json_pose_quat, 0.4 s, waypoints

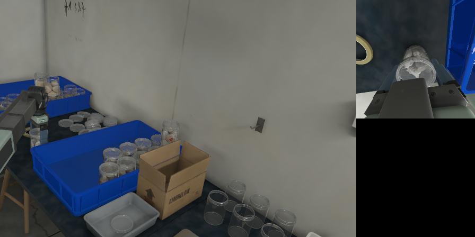R 540 520 84, 0 0 -100, 0 -100 0, 83. Camera -34 -773 852, 70 58 -41, 68 -72 14
{"arm": {"position": [0.540, 0.520, 0.084], "rotation": [0.000, -1.000, 0.000, 0.000], "gripper": 0.083}}

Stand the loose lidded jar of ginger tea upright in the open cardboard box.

{"arm": {"position": [0.545, 0.511, 0.235], "gripper": 0.077}}
